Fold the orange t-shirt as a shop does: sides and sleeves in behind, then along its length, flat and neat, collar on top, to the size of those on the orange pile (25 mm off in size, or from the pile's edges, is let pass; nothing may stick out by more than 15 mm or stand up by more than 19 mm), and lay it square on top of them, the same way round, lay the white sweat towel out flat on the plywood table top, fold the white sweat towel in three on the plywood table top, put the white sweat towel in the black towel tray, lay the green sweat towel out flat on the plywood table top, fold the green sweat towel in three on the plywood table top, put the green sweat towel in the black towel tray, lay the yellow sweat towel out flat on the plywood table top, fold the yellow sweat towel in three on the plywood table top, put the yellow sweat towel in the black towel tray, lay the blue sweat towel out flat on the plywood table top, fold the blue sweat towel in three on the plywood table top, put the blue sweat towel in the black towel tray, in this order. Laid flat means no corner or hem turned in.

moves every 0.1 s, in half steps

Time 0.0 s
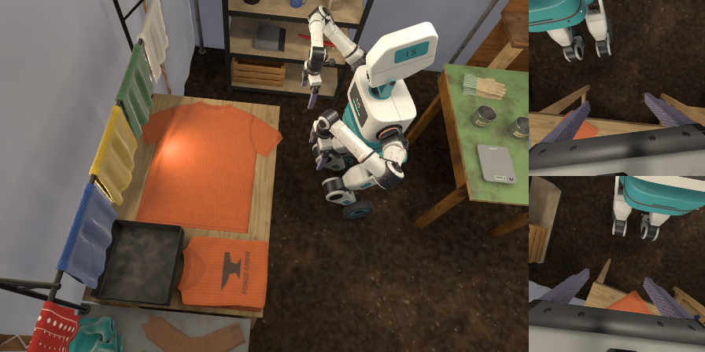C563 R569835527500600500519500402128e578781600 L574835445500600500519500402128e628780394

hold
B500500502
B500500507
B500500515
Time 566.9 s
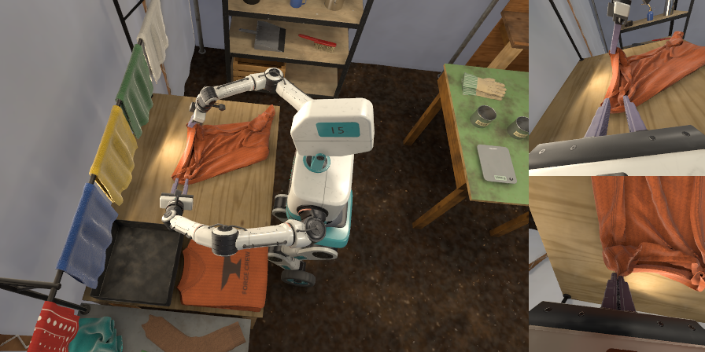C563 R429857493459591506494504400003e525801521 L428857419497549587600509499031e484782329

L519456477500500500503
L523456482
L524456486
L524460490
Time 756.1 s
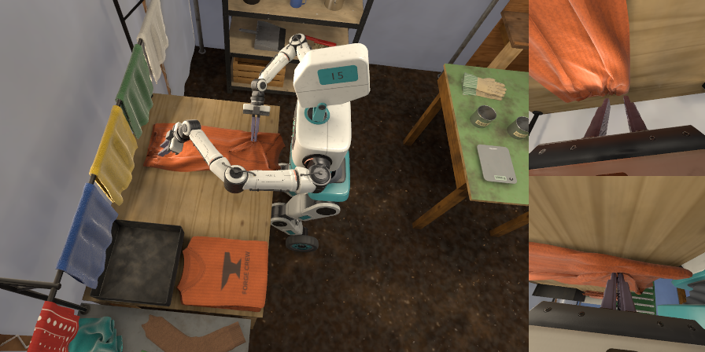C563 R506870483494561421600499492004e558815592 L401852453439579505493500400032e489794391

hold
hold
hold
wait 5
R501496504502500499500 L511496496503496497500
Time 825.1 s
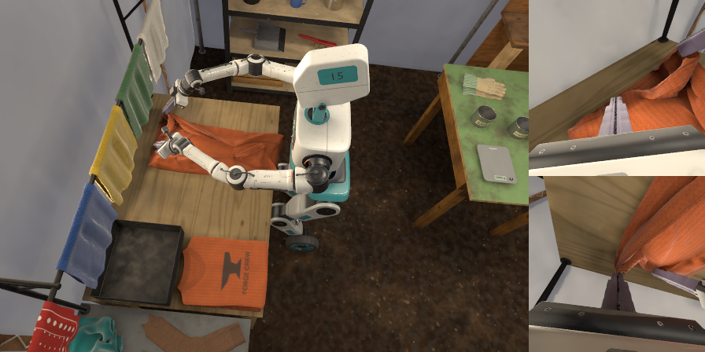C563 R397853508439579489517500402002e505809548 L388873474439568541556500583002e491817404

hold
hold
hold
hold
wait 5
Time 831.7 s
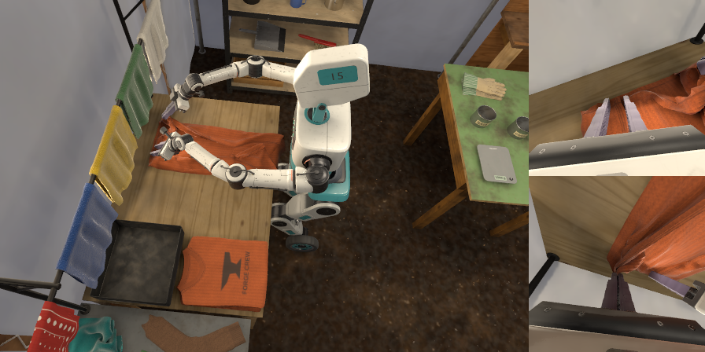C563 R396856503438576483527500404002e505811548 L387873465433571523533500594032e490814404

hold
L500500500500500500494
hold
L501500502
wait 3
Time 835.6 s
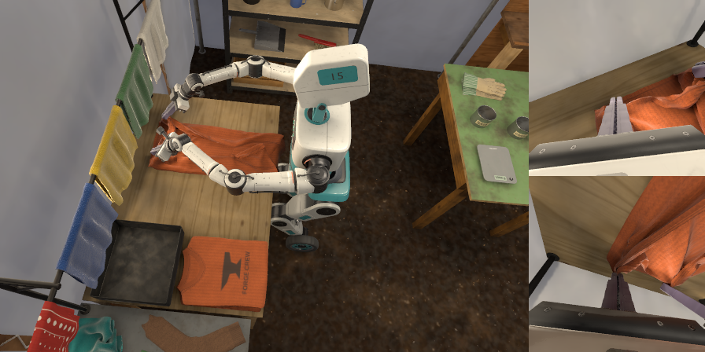C563 R396856503438576483527500404002e505811548 L388864459437573524536500593003e489809396

hold
L501498497
hold
hold
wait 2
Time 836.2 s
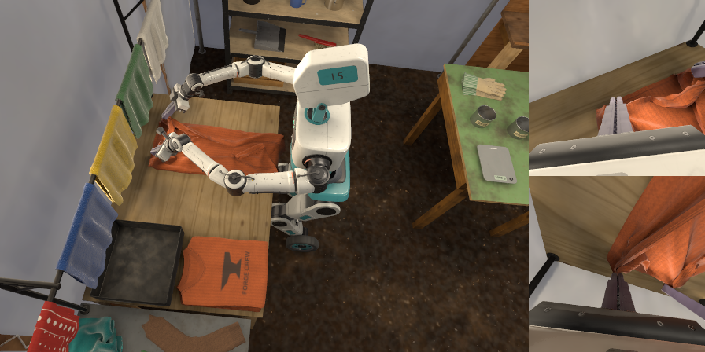C563 R396856503438576483527500404002e505811548 L388864458437573524536500593003e489808395

R499496503 L500494494502502499500
R499494503497500499500 L499486487506502498500
R501492504495500498500 L497482482505504496500
R502492506495500498500 L499482481505504496500
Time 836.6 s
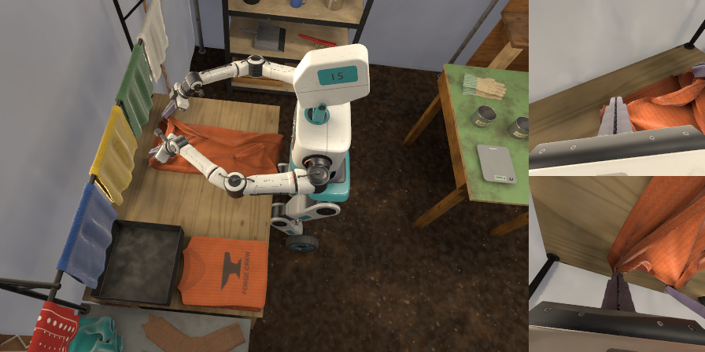C563 R396855504439577481526497404002e505811548 L388861455439574528538497593003e489808392

R501492508495498498500 L500482478507502495500
R502494510495498498500 L500484478507502495500
R503496512495500498500 L498484475507502495500
R503498512492500497500 L500486474507504495500
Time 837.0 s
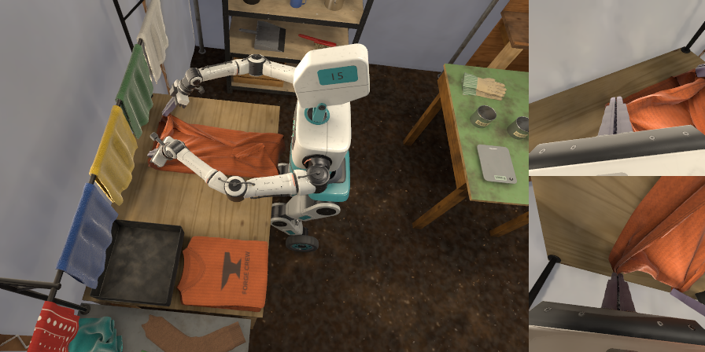C563 R397854506440577478527493404002e506810550 L388857450442575532539491592003e490807387

R503498514492500497500 L500486472509504496500
R504498516492500497500 L500490472509504496500
R505498517492500497500 L501494470509502494500
R505500517492498497500 L502498469509502494500
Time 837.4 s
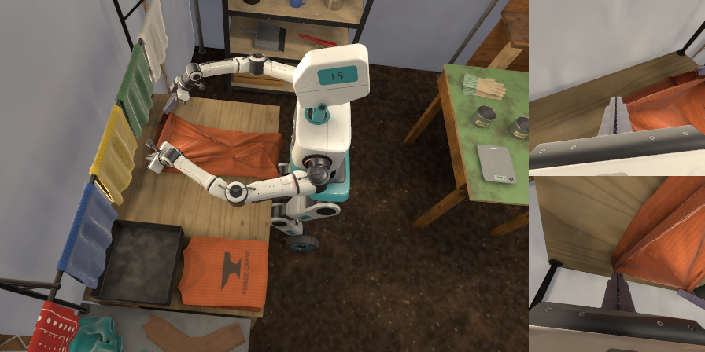C563 R397853509442577473527487405002e507811552 L388855444445574539541483590003e491807382

R508504520492498497500 L502502467510504494500
R510508524491498495500 L504506466512504493500
R509510527490498496500 L504510466512502493500
R509514529488496496500 L504514468512502493500
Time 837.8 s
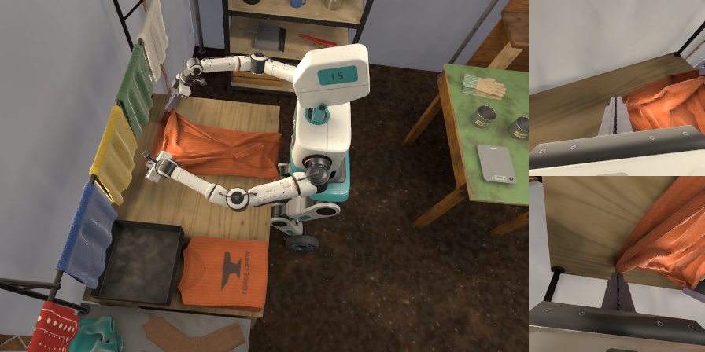C563 R399855515445577467528479406002e509812555 L389857437450573546542474587003e492810377

R512516530488496496500 L506518467511502491500
R512518530490498496500 L507518469512502493500
R510518526490498496500 L506516472510502494500
R510520526490498496500 L506518472510504494500
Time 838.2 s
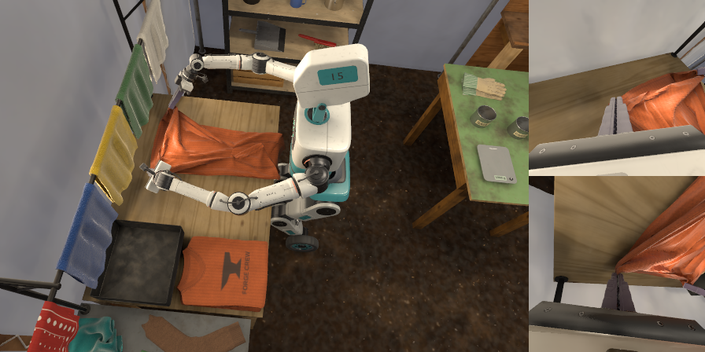C563 R402859521448575459529471409002e511815558 L390860430454571553541464584003e493813375

R510520524491498495500 L507518474510504494500
R506520521492498497500 L506518478510502494500
R507520517493496499500 L504518479509502494500
R506522515493498499500 L503518481509502494500
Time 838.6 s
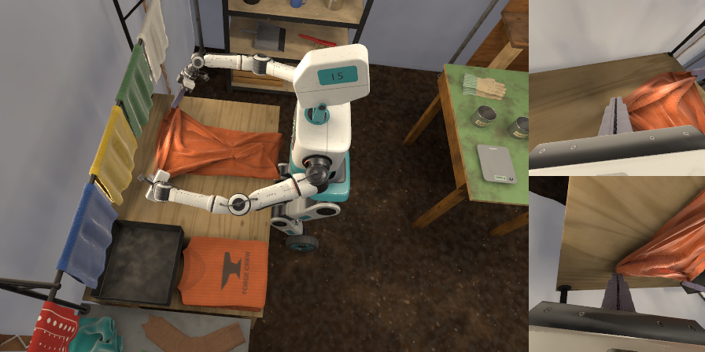C563 R403863525451574454530465411002e512818558 L391864425459569559542456580003e494815375

R506520515493498499500 L504518483509502494500
R505520513495498498500 L505518485507502497500
R504520511495498498500 L504516488507502497500
R504516509495498498500 L504516490506502498500
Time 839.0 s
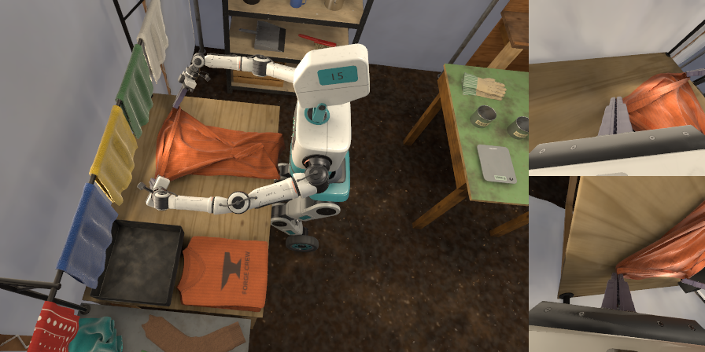C563 R405868528452572450531460414002e512820557 L392868422461566564541450576003e493816378

R503510507 L501508493
L501502497
L500498500499500498500
hold
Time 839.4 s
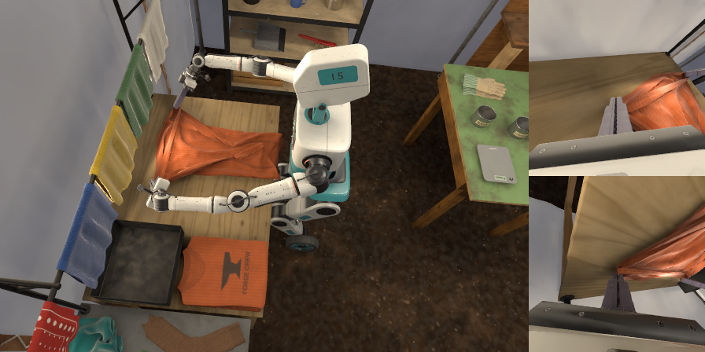C563 R405869528453572449531459414002e512820557 L392869422462566564541450576003e493816379

L500500500
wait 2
L501500497
R498498501
hold
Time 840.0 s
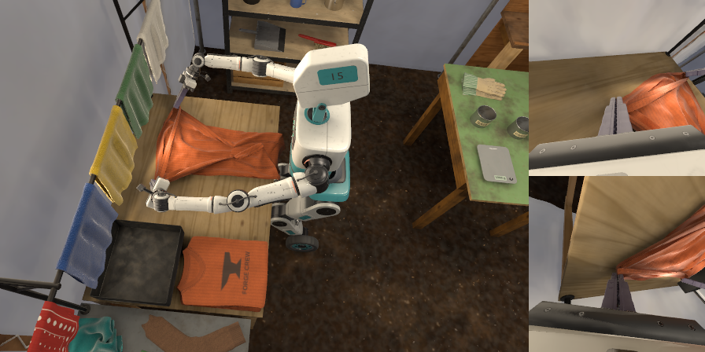C563 R405868528453572449531459414002e512820557 L392869421462567564541450576003e493816379

hold
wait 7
R501502504 L500502496
R500504506 L501504493
R499506509 L501504491
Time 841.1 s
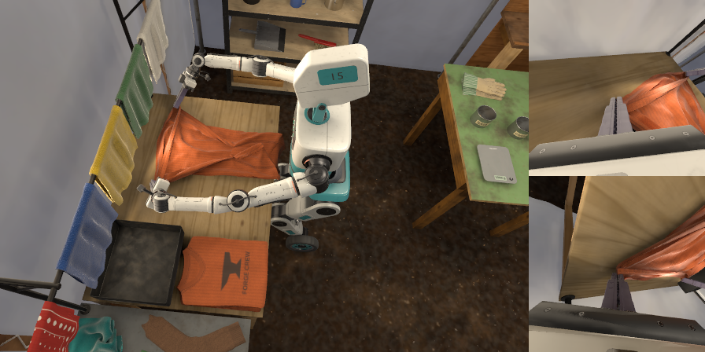C563 R405869529453572449531459414002e512820557 L393869421462567564541450576003e493816379

R499506509 L501504491
R501506508 L499504492501500502500
R501504508 L501504491
R500504506
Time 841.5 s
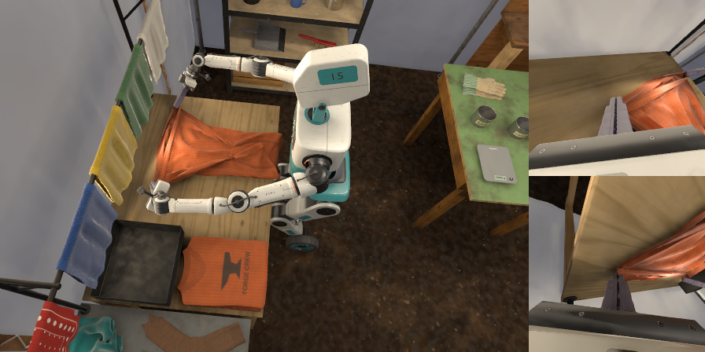C563 R405870530453572449531459414002e511820556 L393870419462566565542450576003e493817379

hold
hold
hold
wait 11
R499498496504500500500 L497500503494498500500
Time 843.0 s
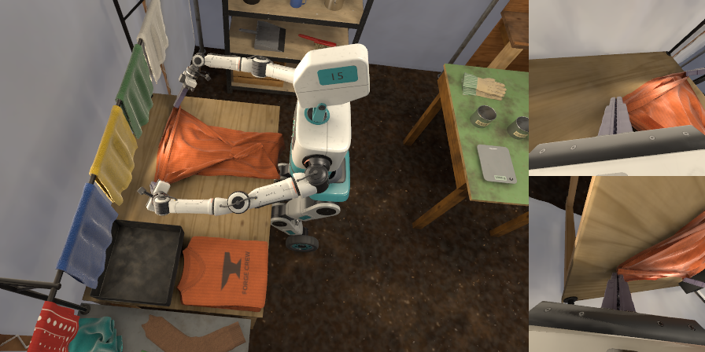C563 R405870531453572449531459414002e511820556 L393870419461566564541450576003e493817378

R498498490509500501500 L498500512489496504500
R498498486510500503500 L502498516489496504500
R498496484508500503500 L502498516491498506500
R498492484505500502500 L501492519493500505500
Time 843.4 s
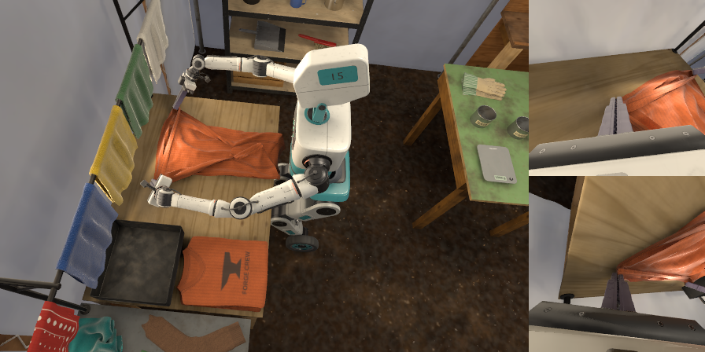C563 R404870527451574454531466411002e512820557 L393870423457570558541458581003e495818373

R497488482505500502500e505492507 L501488519493498505500
R495480483506500504500e501486508 L499478520493498505500
R495476483506500504500 L499476520491500506500
R494474481506500504500 L499474520491500506500
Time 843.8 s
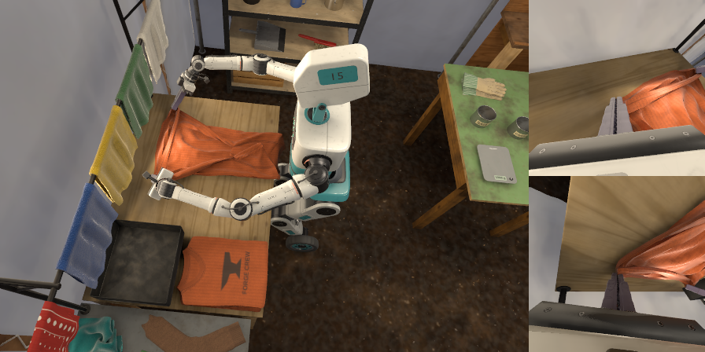C563 R403865524449575458532471410002e512818559 L393865427454571553542464583003e496817370

R495474478506500504500 L498474522491498506500
R495474476506500504500 L499474524491498506500
R494478474506500504500 L500478526491500506500
R493478473507500506500 L499478529490500506500
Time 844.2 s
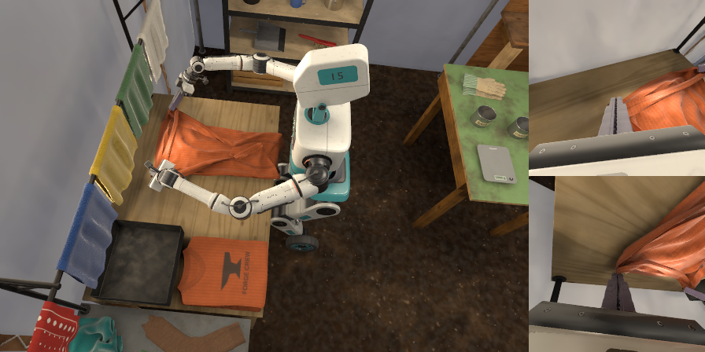C563 R402860518447575461532476408002e512816558 L392860432451572548543472586003e495813370

R492476471509500505500 L499478530488500507500
R492478469509500505500 L498478531488500507500
R493480466509500505500 L497482529490500506500
R492486469507500506500 L498488531490500508500
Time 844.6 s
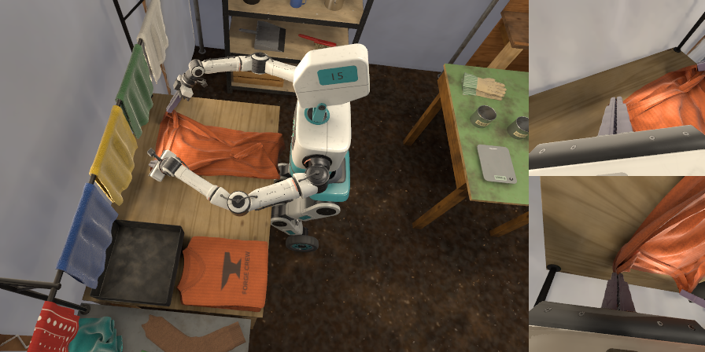C563 R400855512443575466533483407002e510814557 L392856439447574542544481588003e493810373

R492490469507500506500 L499492530489500509500
R492500469509500505500 L499500530490500506500
R492508469509498507500 L498506531491500506500
R490516470509498507500 L496516527492500507500
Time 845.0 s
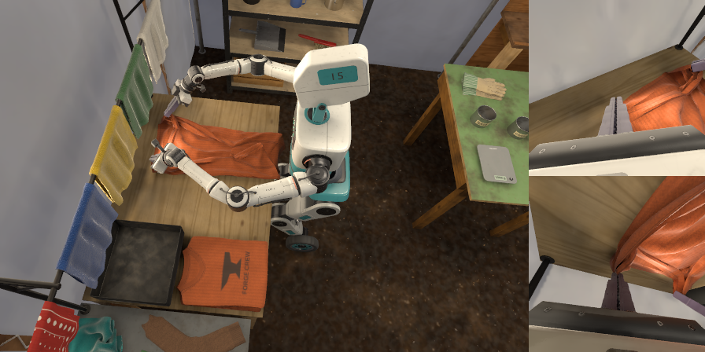C563 R398856505440575470534490407002e508813553 L391856445443574537544490589003e492808378

R491522471509500507500 L497520529492502507500
R491524473509500505500 L498524527492502507500
R491524473509498505500 L498524527492500507500
R490522474507498506500 L497524525494500507500
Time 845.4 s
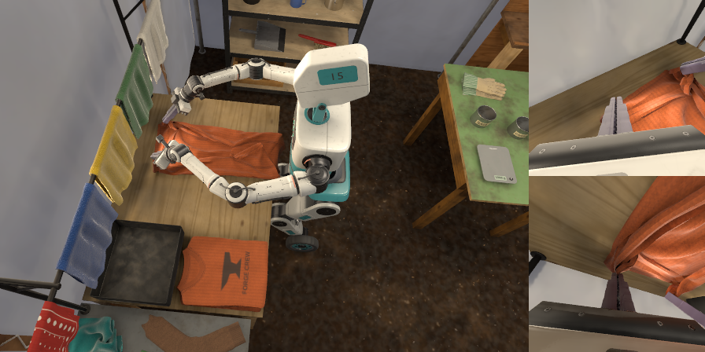C563 R396861499437574475535498406002e506815549 L391861451439572533545498589003e491810382

R492520475504498505500 L497520525495502504500
R491518478503500503500 L496518523497502503500
R493518477501500502500 L496518523499502503500
R494518479499498503500 L497518519
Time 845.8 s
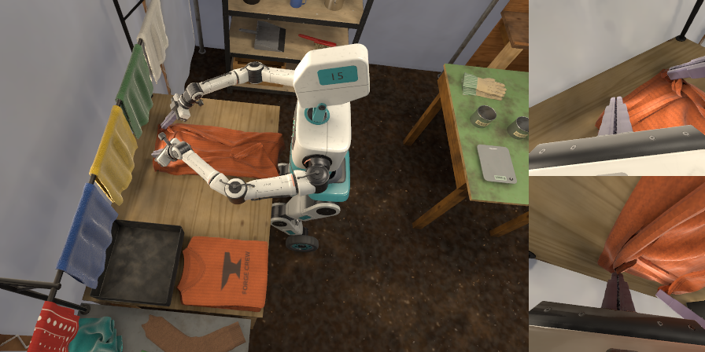C563 R395865494436573475536500407002e505817545 L390865456438572533547500588002e490811387

R493518481499498503500 L497516520501502502500
R493516483 L497514519
R493516483501500502500 L498514516500502500500
R494514485 L497514514500504500500
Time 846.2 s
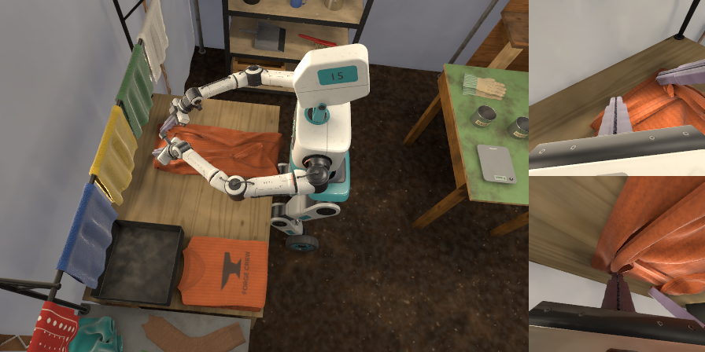C563 R393869490435572475536500407002e504819541 L389869460439571534548500588002e490813391

R496512489499500503500 L497512514
R497508493e499498498 L499508509
hold
R500498500
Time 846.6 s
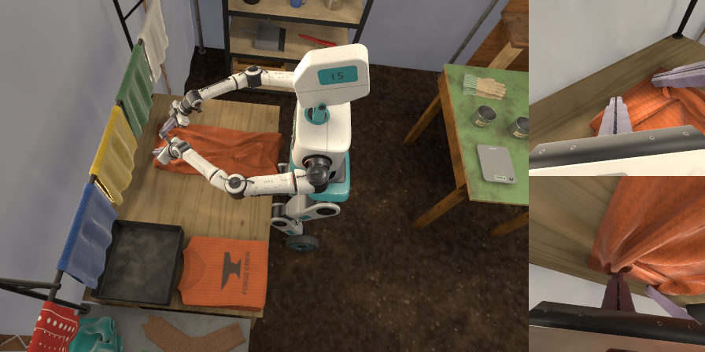C563 R393870489434571474536500407002e504819540 L389870461439571534549500587002e490814393

hold
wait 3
L499498503
hold
hold
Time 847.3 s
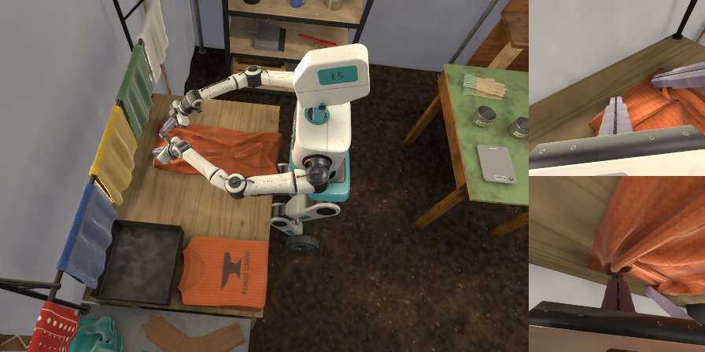C563 R393870489434571474536500407002e504819540 L389870462439571534549500587002e490814394

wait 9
R498502501500498500500 L500504500
R499504503 L500506500
R499506503 L503508501501500502500
R500506504 L503508501
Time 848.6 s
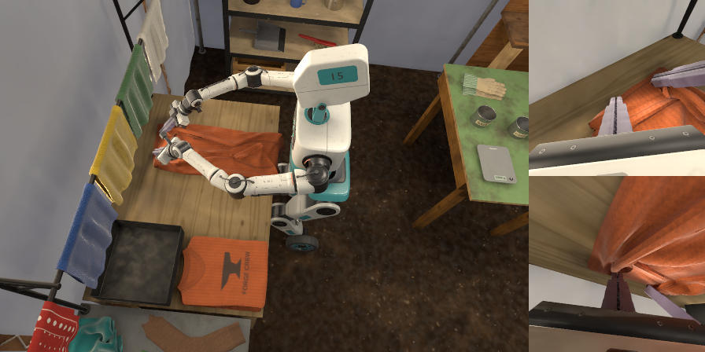C563 R392870489435571473537500407002e504819540 L389871462438571535549500587002e490815393

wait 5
R500502500
hold
hold
hold
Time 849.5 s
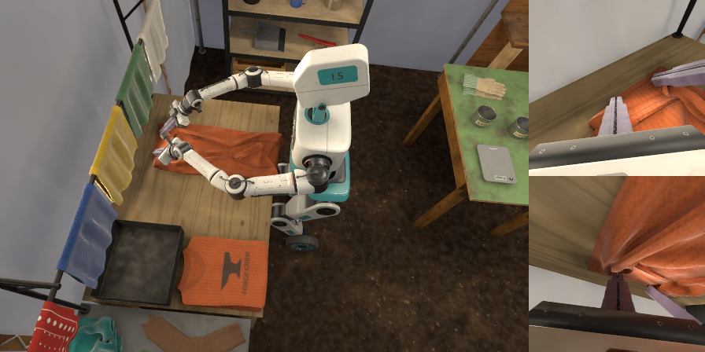C563 R393871489435571474537500407002e504820540 L389872462438570535549500587002e490815393

R500500500501500502518 L500500500500500500517
hold
R500502500
hold
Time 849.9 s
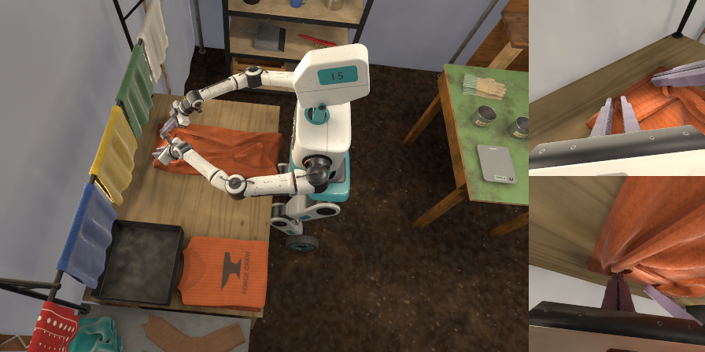C563 R393871489434571474537500407010e504820540 L389872462438570535549500587019e490815393

hold
hold
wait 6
R503492503500498500500 L503492497500502500500
R509482507 L505484491498504501503
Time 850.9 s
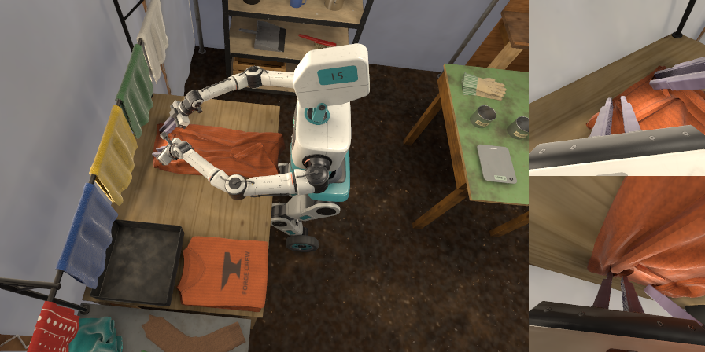C563 R393871489434571473538500407020e504820541 L390871462438571535549500587019e491815393

R512476508499498498500 L509478490498504501503
R514478507499496498503 L511478491500504500500
R515478505500492500500 L512480493500506500500
R516480502500490500506 L516480496500510500506
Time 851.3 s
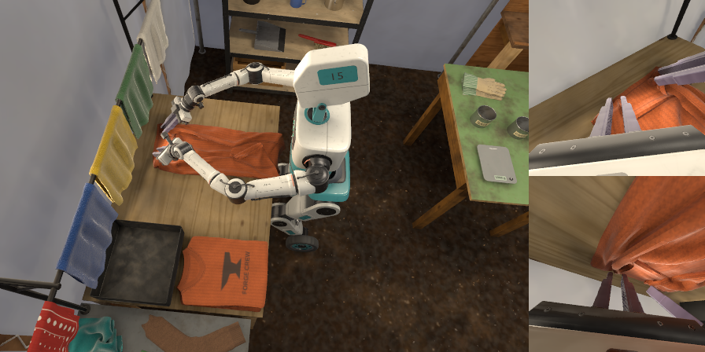C563 R396866491436571471541500409020e506818546 L392866460439570537552501585019e491813387

R518480497498484501500 L522480500502518499500
R519480494499476503505 L526480500502526499509
R520484492501472502500 L527484502500530500500
R522486489500472500500 L527488504501530502500
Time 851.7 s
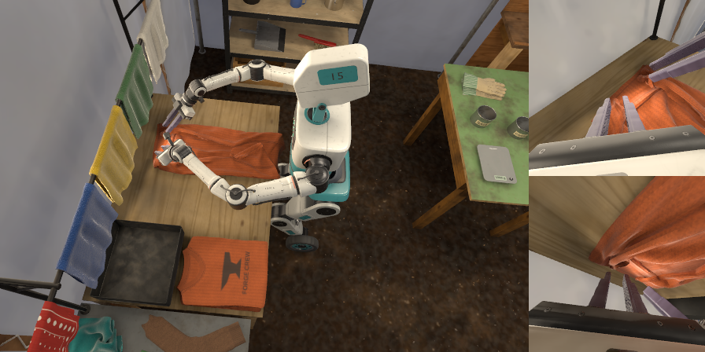C563 R400862490440570461555500416029e507818550 L397862460446570547566500575028e492812381

R516492487498474501500 L522494506503528501500
R513498488498476501504 L517498506502526499504
R510508487500476500500 L513504510500524500500
R507512486500478500500 L511510511500522500500
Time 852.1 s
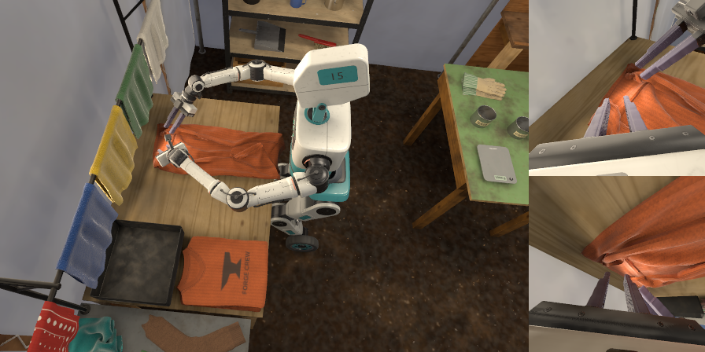C563 R403861487448569450570500428033e507819549 L401861461456569557580500561032e492815380

R506516487500480500500 L507514512500520500500
R504514490500484500500 L504514511500516500500
R503510492
R499504498500498500500 L500502500498502501500
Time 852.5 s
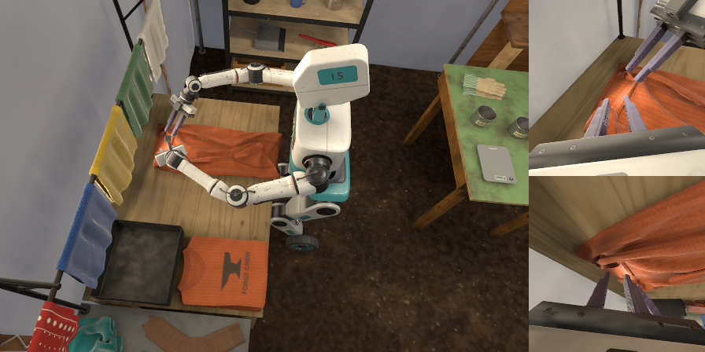C563 R404864485455570444577500436033e506820546 L402864463463569562586500551032e492816384

L500500500
hold
R501498502500500500503
R501494508 L500500504
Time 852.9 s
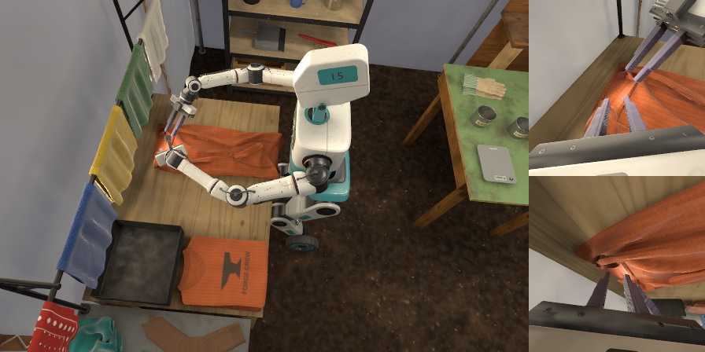C563 R404864485455569444577500437033e506820546 L402864463463570561586501551032e492816384

R500490515500500500505 L502502510
R498488522 L502504514502500499500
R499488529500500500503 L500506515
R498488531 L500506515
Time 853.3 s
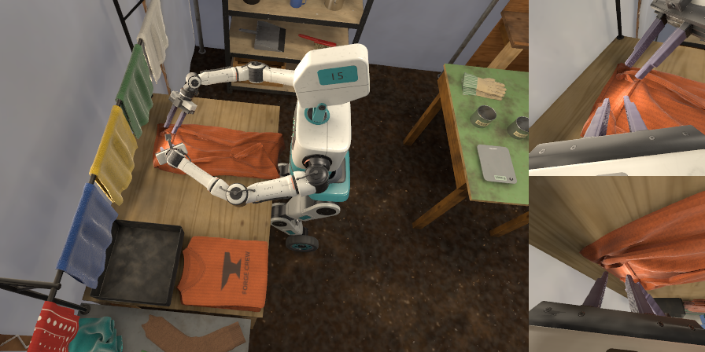C563 R404862489455569444578500437041e507819548 L402865466463569562586500551032e492817386

R498488531500500500503 L501508519
R498490533 L501512519
R497494536500502500505 L499514518
R497498536 L499516518
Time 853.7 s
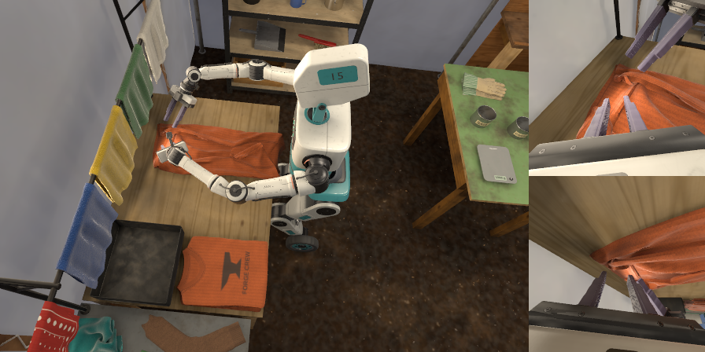C563 R403859497454569444577500436049e507818550 L402867470463569562586500551032e491817389

R498500533500500500504 L497518519
R498500531 L492522516
R496500527500500500503e498488505 L491522515
R495500526 L489520511
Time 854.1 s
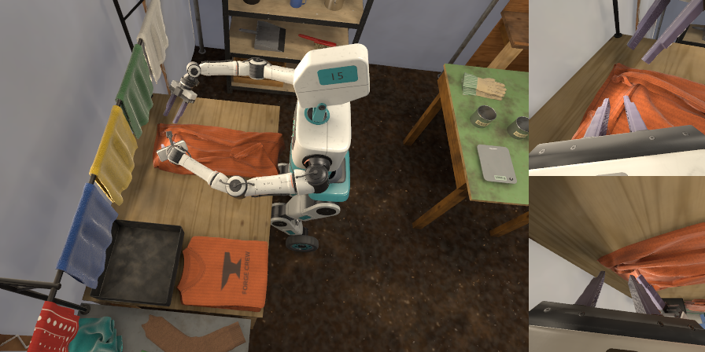C563 R403859503454569444577500436056e508817551 L401872474464569562586500551032e491819395

R496500523 L490516508
L496510506
hold
R500500500 L500506500499500498500
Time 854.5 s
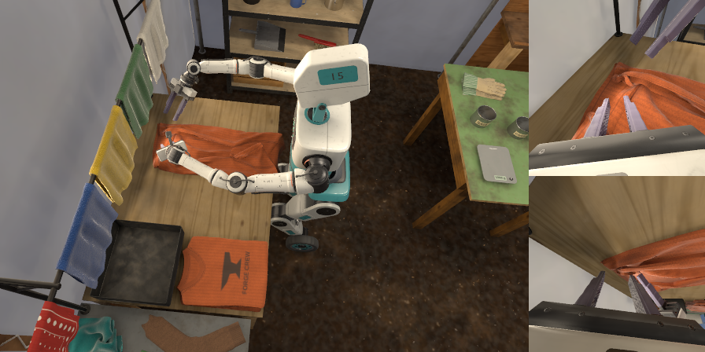C563 R402859506454569444577500436056e508816552 L400873475463569562586500551032e491819399

hold
hold
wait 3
L500506500500500500496
L503506501
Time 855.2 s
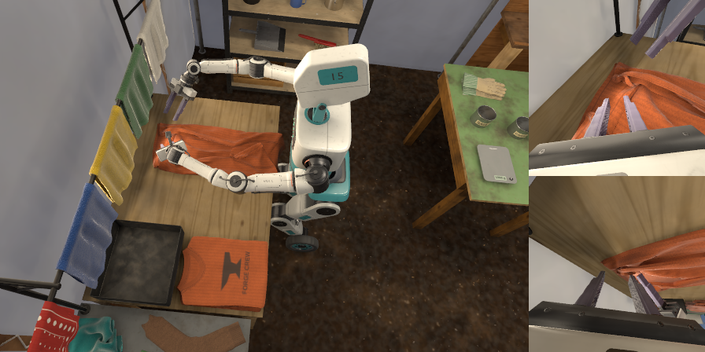C563 R402859506454569444577500436056e508816552 L400873475464569563586499551032e491819400

L504506500498500501490
L505506502498500501490
L505506502499500498490
L505506502
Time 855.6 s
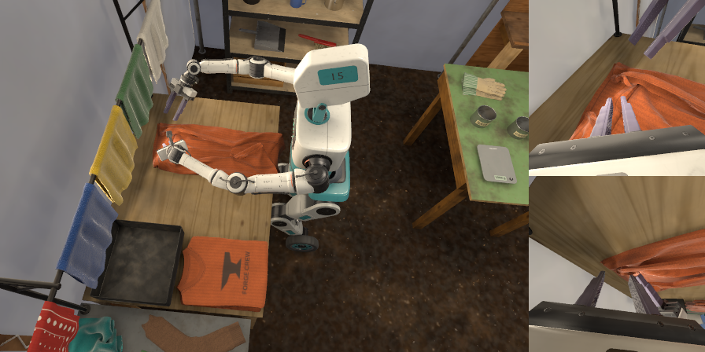C563 R402859506454569444577500436056e508816552 L401873476464569562586499551019e491820399

L505506502499500498495
L507506501
L507506501500500500496
L507506501
